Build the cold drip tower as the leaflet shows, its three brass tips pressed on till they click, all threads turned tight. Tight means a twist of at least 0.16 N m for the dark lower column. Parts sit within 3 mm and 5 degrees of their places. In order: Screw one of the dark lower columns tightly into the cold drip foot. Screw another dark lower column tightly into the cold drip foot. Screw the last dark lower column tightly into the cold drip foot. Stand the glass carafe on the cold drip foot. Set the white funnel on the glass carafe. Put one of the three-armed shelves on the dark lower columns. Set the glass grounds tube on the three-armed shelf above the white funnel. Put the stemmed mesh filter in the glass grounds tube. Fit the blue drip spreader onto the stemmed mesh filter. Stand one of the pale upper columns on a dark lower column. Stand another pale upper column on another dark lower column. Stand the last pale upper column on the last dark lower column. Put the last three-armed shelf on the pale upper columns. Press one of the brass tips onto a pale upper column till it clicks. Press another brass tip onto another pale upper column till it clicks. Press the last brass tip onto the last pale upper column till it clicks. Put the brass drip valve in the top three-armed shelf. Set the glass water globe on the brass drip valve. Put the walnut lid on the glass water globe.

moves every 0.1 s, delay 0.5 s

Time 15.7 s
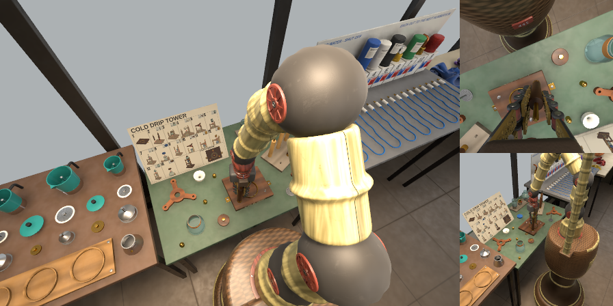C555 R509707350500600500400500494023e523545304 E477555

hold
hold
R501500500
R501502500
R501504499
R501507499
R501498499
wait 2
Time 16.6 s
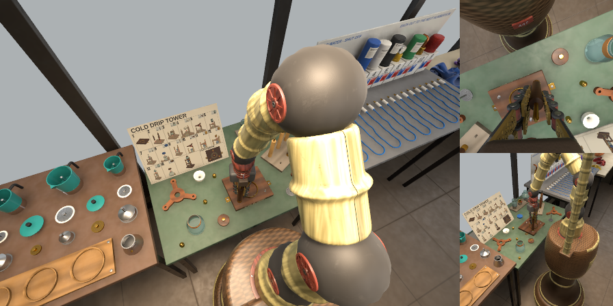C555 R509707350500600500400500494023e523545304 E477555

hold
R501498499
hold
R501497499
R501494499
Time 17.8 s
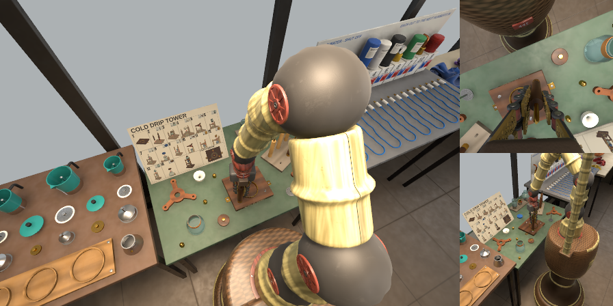C555 R509706350500600500400500494023e524544303 E477555

R501502498502500501500
R501504498
R502504499
R501504500
R501503500
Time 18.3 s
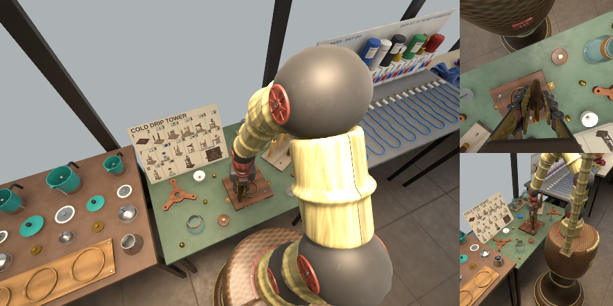C555 R509705350500600500400500494023e524544303 E477555

R501503499
R501503499
R501498499
R501498500
hold
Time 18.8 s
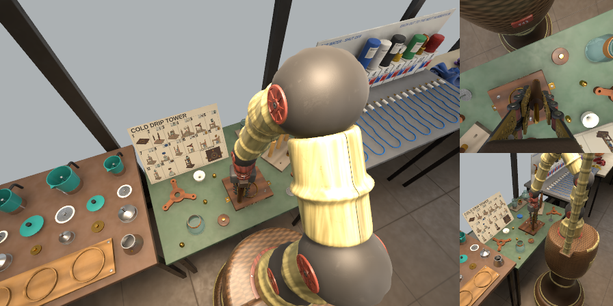C555 R509708350500600502400500494023e524545304 E477555

hold
hold
hold
R501498500501504500500
R501498501501523500500
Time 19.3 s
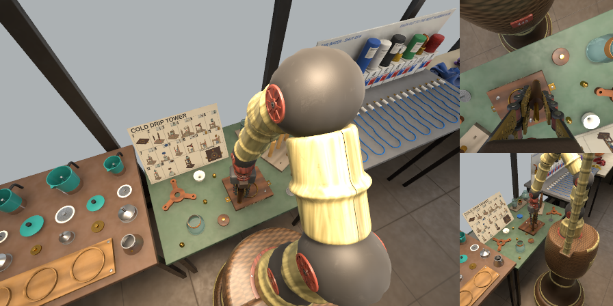C555 R509709350500600502400500494023e523546305 E477555

R501499501501544500500
R501499501500556500500
R501499501500559500500
R501499501500560500500
R501499501500560499500
R502499500500560499500
R502499500500560499500
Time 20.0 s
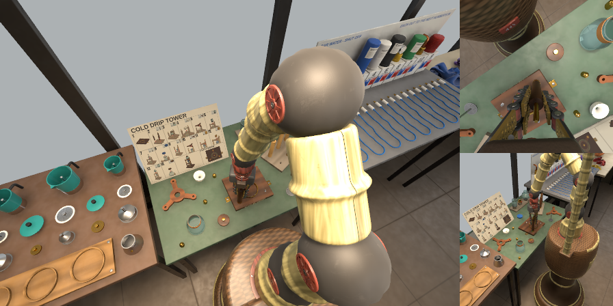C555 R509709350500600502403500523023e523546305 E477555

R502499500500560499500
R502499500500560499500
R502499500500560500500
R502499500500559500500
R502499499500559499500
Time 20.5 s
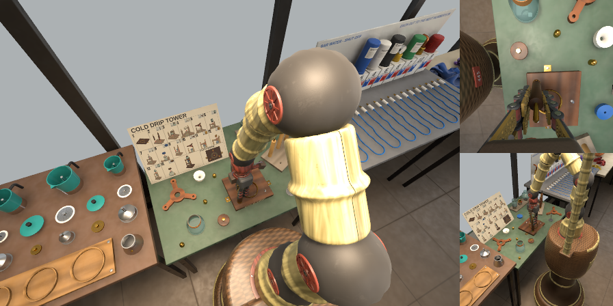C555 R509709350502600501470500596023e523546305 E477555

R502499499500560499500
R502499499500560500500
R502499499500560500500
R501499499500559499500
R501499499500559499500
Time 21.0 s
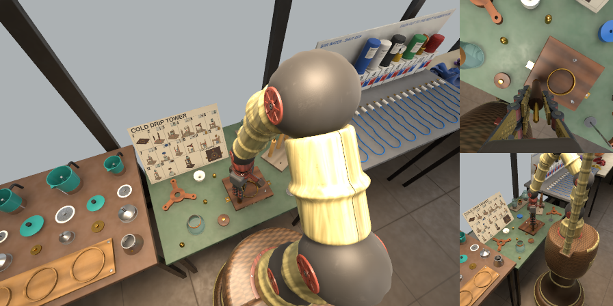C555 R509709350501600499567500574023e523547305 E477555

R501499499500559499500
R501499499500559500500
R501499499500559499500
R500499499500560499500
R500499499500560500500
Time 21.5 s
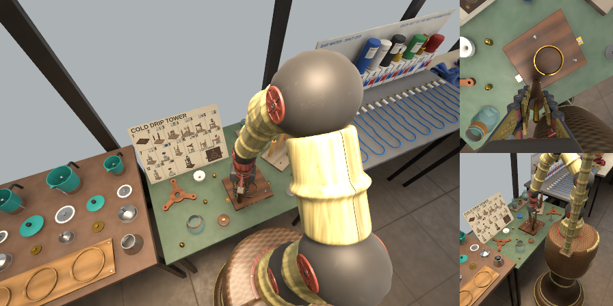C555 R509709350499600498598500479023e524547305 E477555

R500499499500559500500
R500499500500559500500
R500499500500560500500
R500499500500560500500
R500499500500556500500
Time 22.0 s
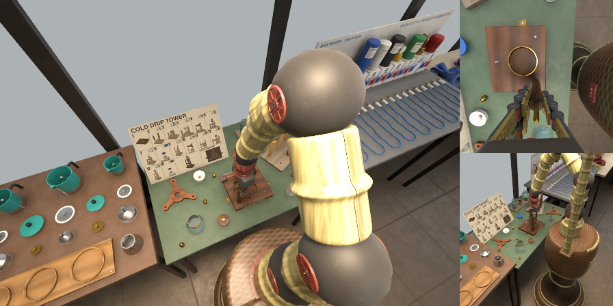C555 R509709350498600500532500405023e524547305 E477555

R500499500500536500500
R500499500500515500500
hold
hold
R501498499500500500500
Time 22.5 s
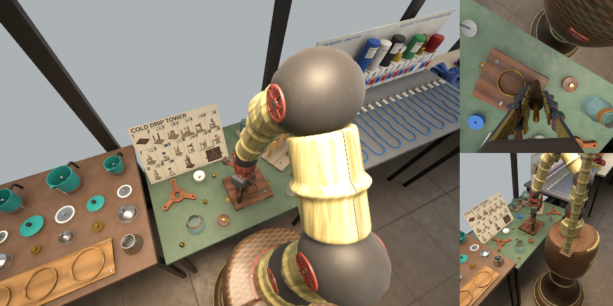C555 R509709350498600502434500425023e524546305 E477555

hold
hold
hold
R500499500500499500510
R500499500500499500509
R500499500500497500500
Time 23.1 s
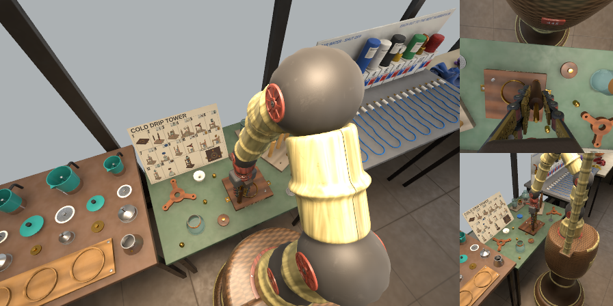C555 R509709350499600502413500450023e523546305 E477555

R500499500500492500500
R501499500500473500500
R501499500500454500500
R502498499501443500500
R501498499501441500500
R501498499501441499500
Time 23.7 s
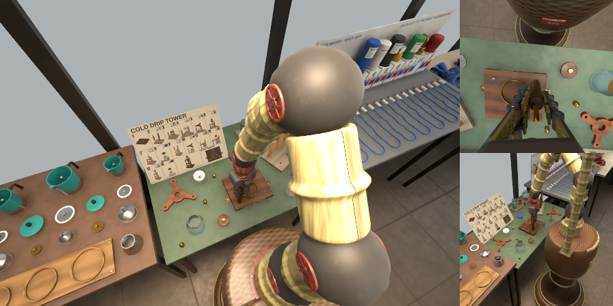C555 R509709350499600502414500449026e523546305 E477555

R501499500500441499500
R501499500500441499500
R501499500500441500500
R501498499501441500500
R501498499501441500500
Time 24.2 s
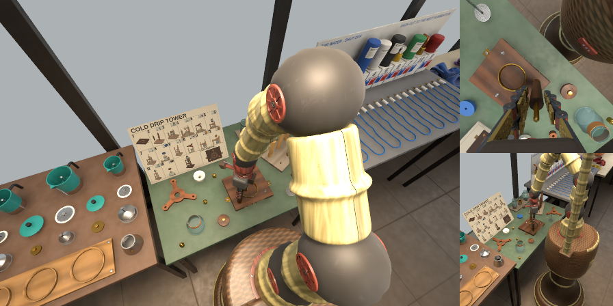C555 R509709350499600502472501404032e524546305 E477555

R501498499500441499500
R501499499500441499500
R501499499500441499500
R501499499500441500500
R501498500500441500500
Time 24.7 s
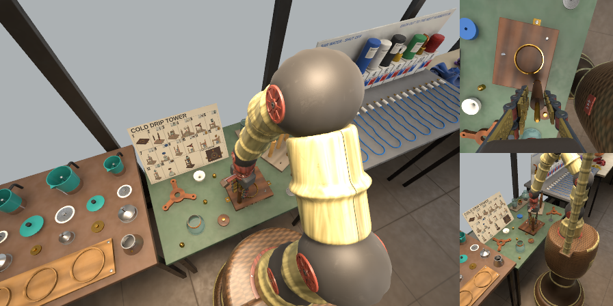C555 R509709350499600501568502427032e524546305 E477555

R502499500500441500500
R501499500501440500500
R501499499501440500500
R501498499500441500500
R501498499500441499500
